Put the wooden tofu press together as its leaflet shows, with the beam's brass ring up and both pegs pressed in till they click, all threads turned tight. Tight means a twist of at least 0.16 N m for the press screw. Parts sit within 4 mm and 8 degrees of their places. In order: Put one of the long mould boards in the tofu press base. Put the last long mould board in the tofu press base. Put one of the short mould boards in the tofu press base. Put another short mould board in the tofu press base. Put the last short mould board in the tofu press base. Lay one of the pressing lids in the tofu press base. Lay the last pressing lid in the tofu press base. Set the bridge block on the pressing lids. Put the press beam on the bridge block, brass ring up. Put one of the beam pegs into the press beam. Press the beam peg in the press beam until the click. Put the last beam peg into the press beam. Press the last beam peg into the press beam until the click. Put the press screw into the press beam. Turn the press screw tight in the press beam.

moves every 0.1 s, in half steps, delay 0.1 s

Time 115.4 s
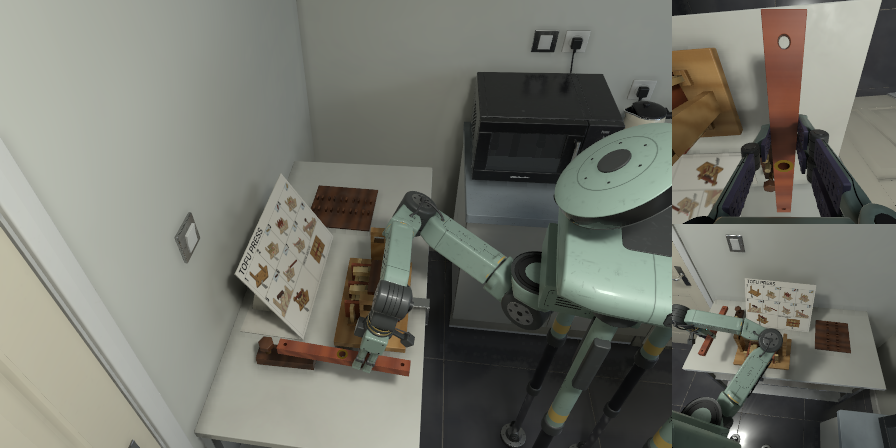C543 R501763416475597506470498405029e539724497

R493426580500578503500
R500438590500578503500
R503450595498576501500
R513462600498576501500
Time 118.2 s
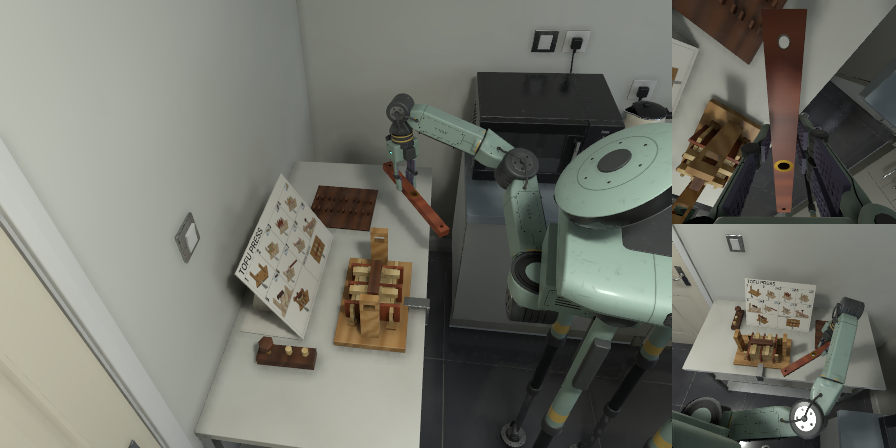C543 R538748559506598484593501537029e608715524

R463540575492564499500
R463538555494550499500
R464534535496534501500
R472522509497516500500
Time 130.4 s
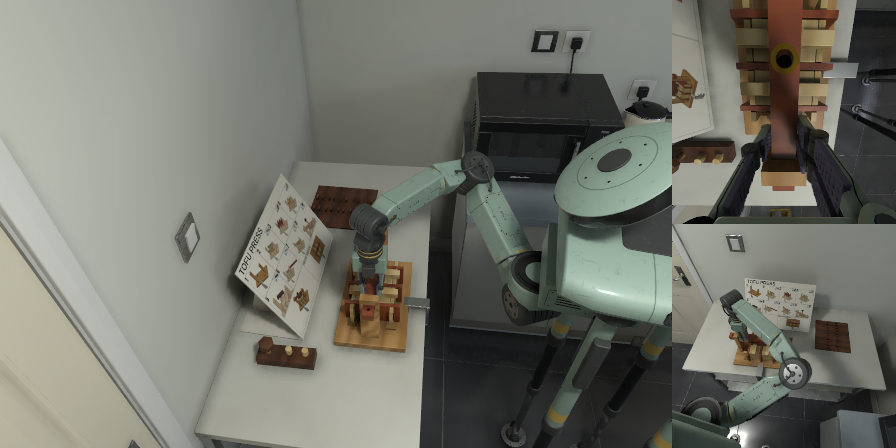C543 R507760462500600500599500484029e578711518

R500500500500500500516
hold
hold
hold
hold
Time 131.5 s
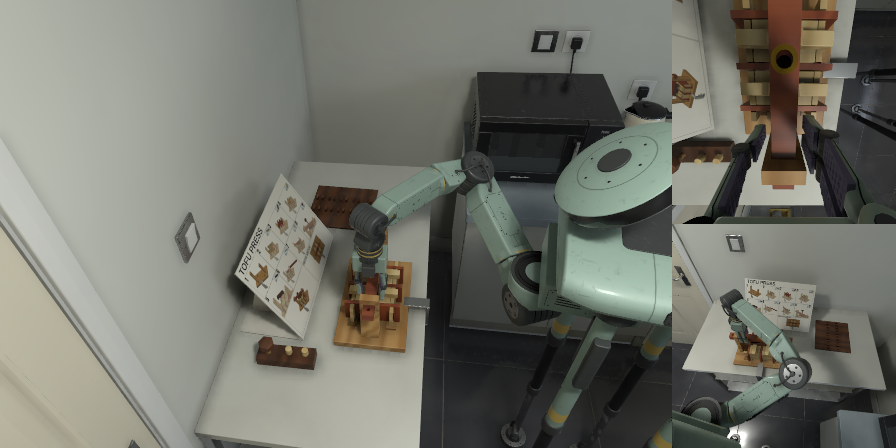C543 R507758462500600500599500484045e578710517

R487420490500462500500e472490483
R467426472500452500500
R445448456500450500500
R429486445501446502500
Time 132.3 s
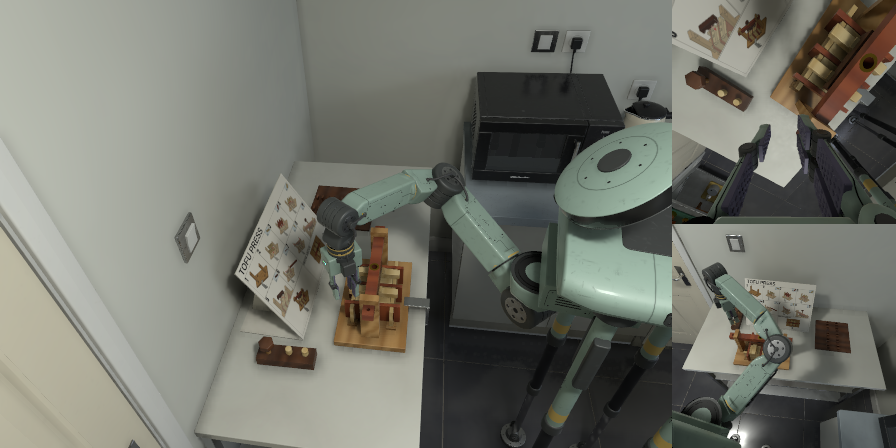C543 R488744448501600499589499546033e554710504

R416564481500450503500
R418562474500460503500
R424558462500472503500
R440558460
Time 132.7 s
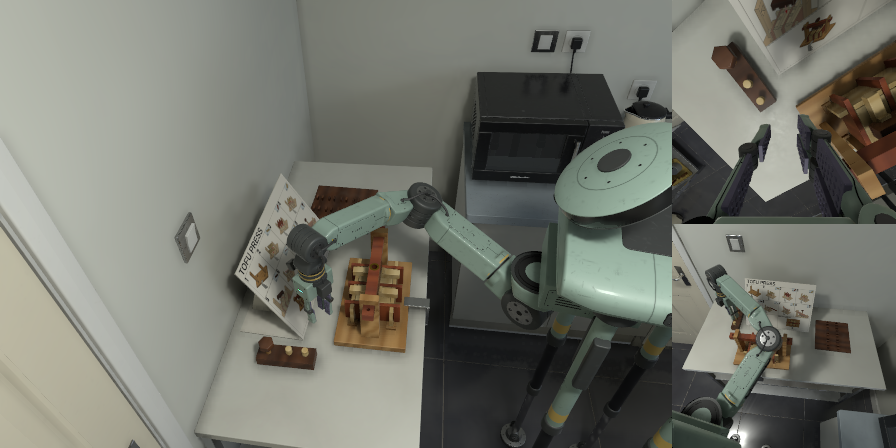C543 R471757442501600500567500574033e540719495

R458558471501496502500
R477552482
R488542491
R496528498
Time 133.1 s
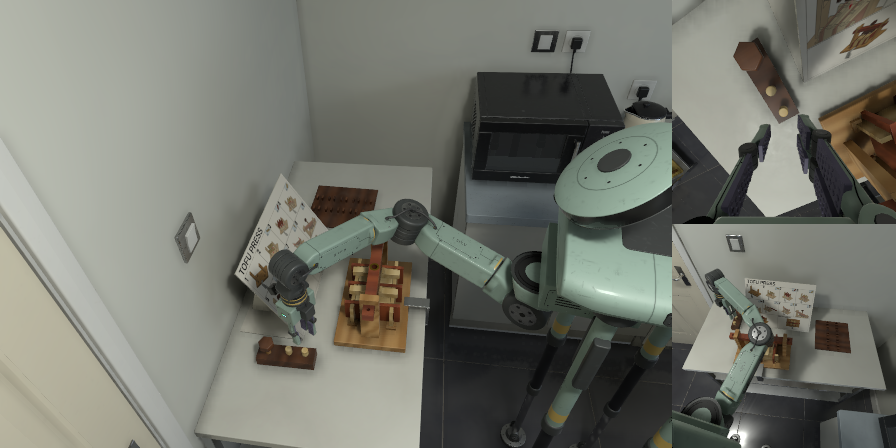C543 R461769435501600500562499578033e532725488

R500514500
R500504500
R500502500
R500502500
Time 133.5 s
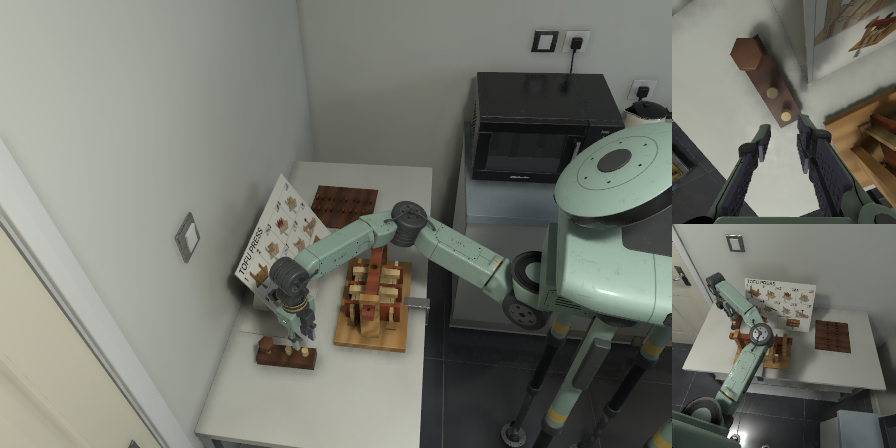C543 R461773435500600500562500578033e532727489

hold
hold
R498526504e498522507
R499552508e501532514
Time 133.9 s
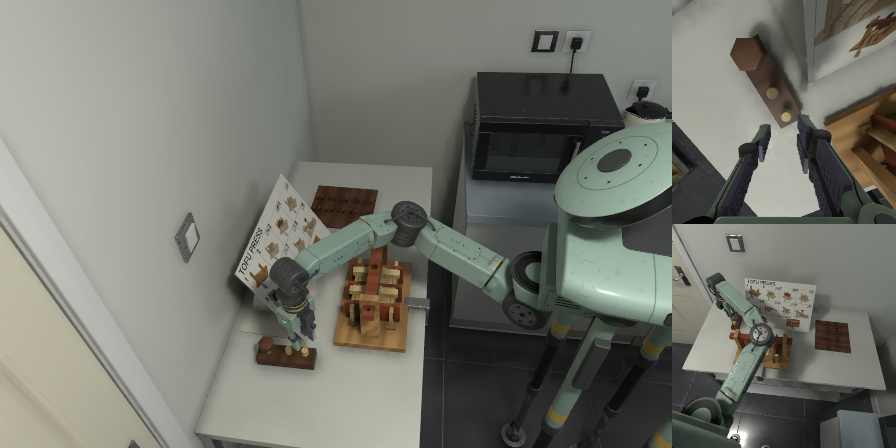C543 R461773435500600500562500578033e532727489

R498566507e501534514
R500562503
R500538500
R500512500
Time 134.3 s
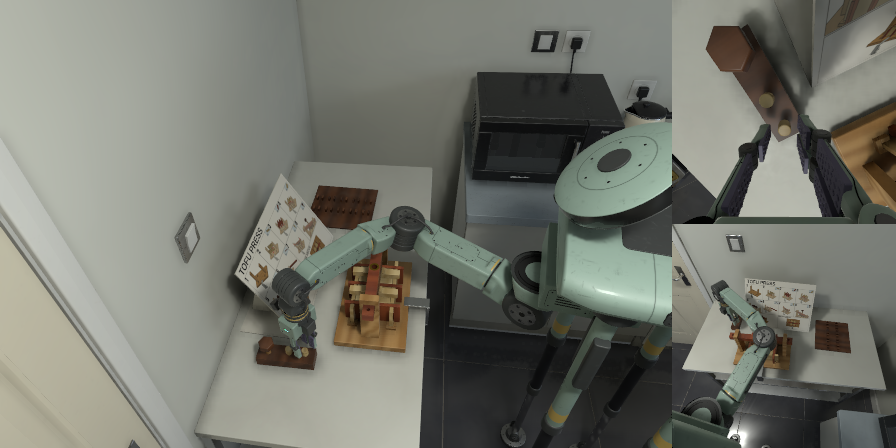C543 R461785436500600500562500578033e531734491

hold
R500500500500500500475
R500500500
hold
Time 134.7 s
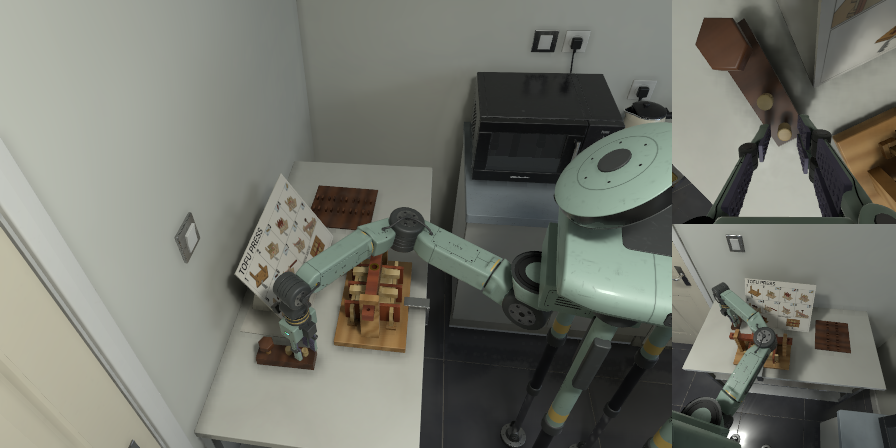C543 R461787436500600500562500578032e531735491

hold
hold
hold
hold
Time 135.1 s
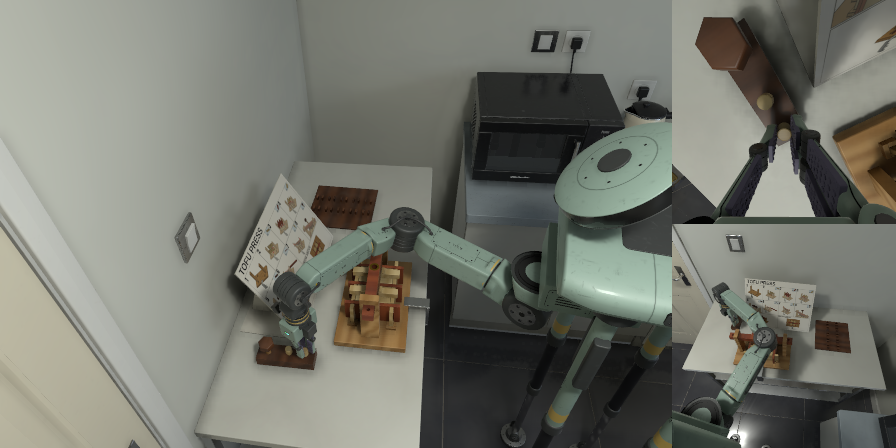C543 R461787436500600500562500578016e531735491

hold
hold
hold
R500478500
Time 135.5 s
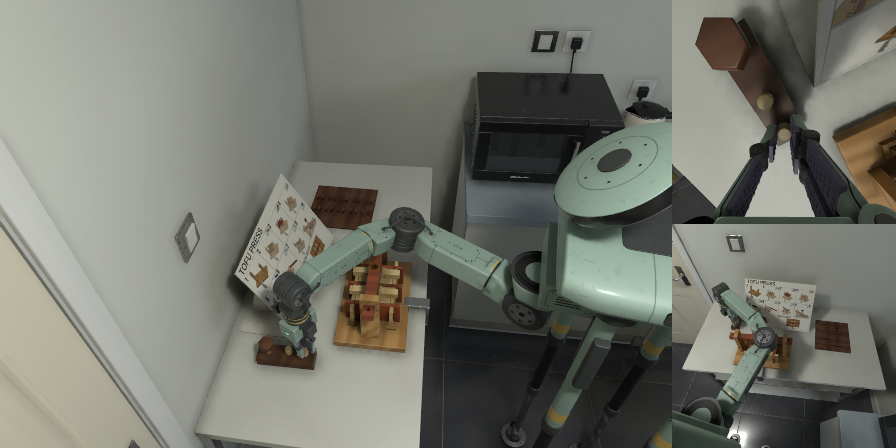C543 R461787436500600500562500578015e531735491

R502454503
R508438514
R517432530
R531436554500498500500
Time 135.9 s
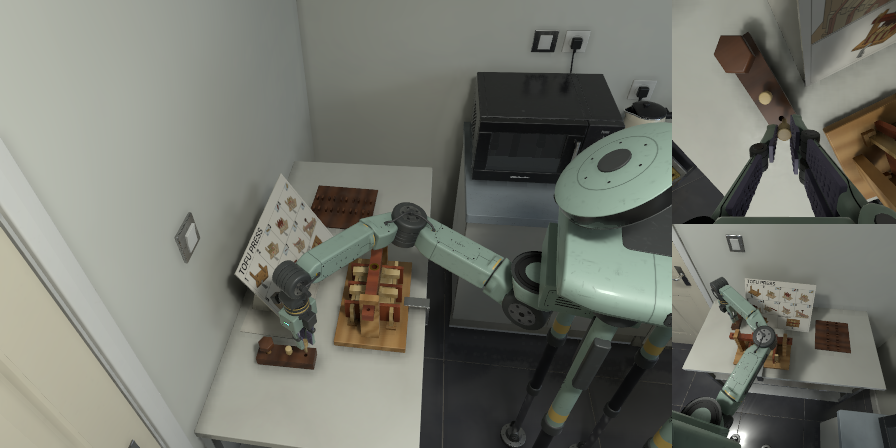C543 R462777438500600500562500578015e533730491

R543444575500494500500
R547454587500490500500
R547460590499488498500
R545462594500486497500
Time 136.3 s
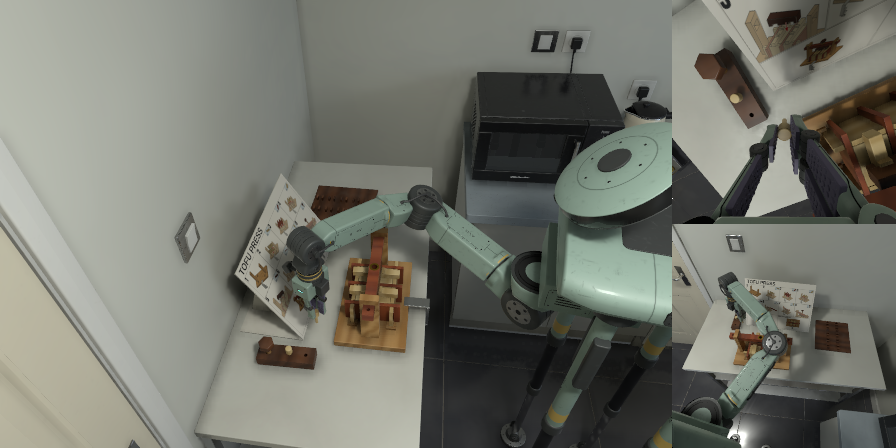C543 R471765455499600500558501581015e543725502

R543462595502484499500
R541462594502484499500
R539462596500484500500
R538462594499486498500e559476526
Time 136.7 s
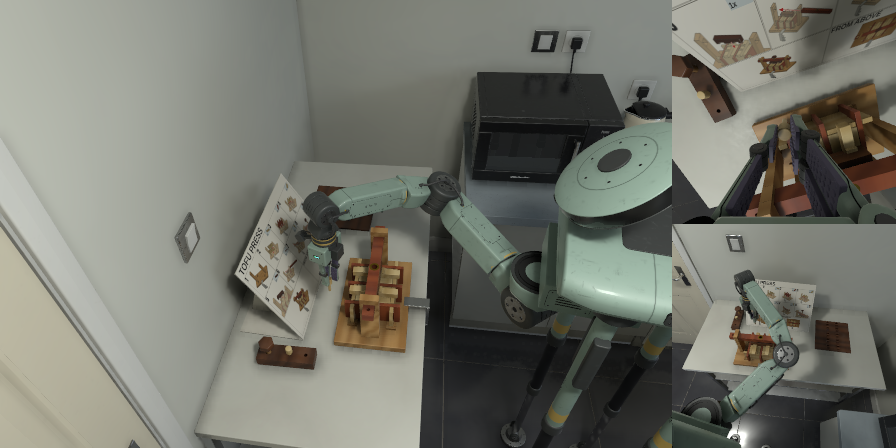C543 R480756475499600500548500588015e556722512

R538460594500486497500e556470518
R538456591502486499500
R541456589500486500500
R548454584502484499500
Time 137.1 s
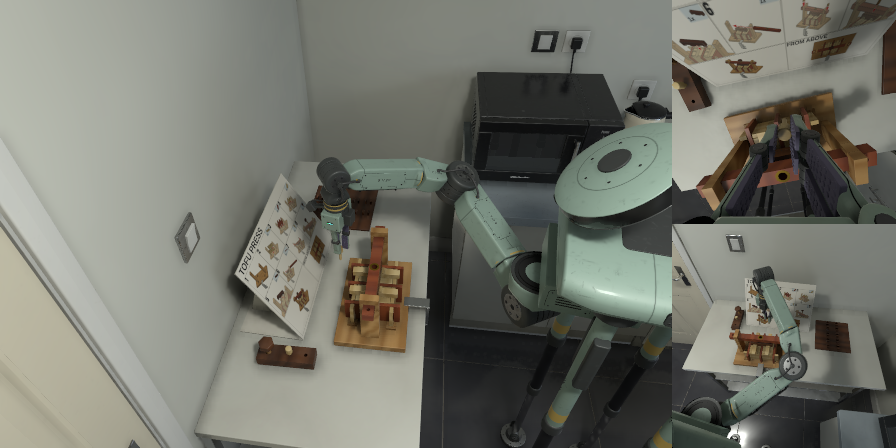C543 R488747495500600499538501592015e569718517

R556450578502484499500
R566450568502486499500
R576454558500486500500e572470506
R582470546500486500500e583474508
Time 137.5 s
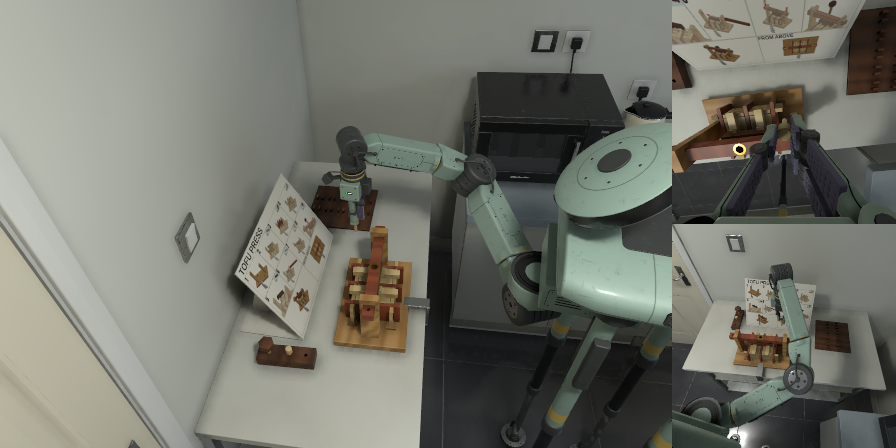C543 R503735514500600500526500597015e585713521

R578492531502488499500
R559522519500488497500
R532542509499490498500
R511540502e520514507
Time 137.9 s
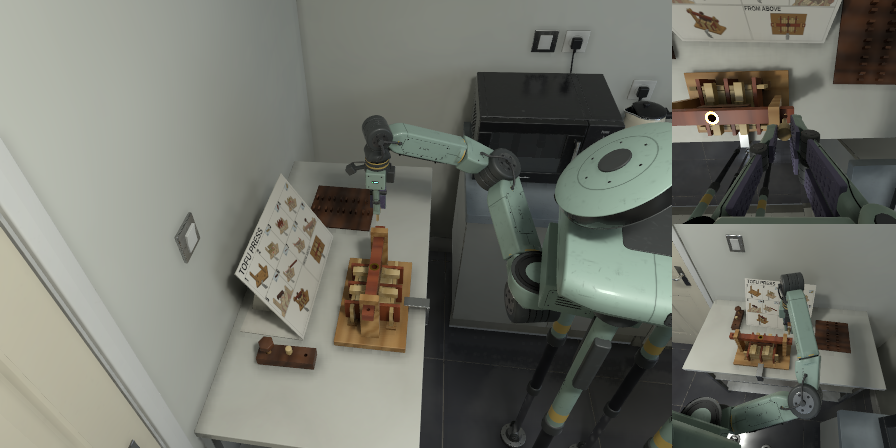C543 R516737518500600500518500598015e597713523

R504526499499498498500e514498499
R502510499e509490496
R500506500e509488496
Re508492497
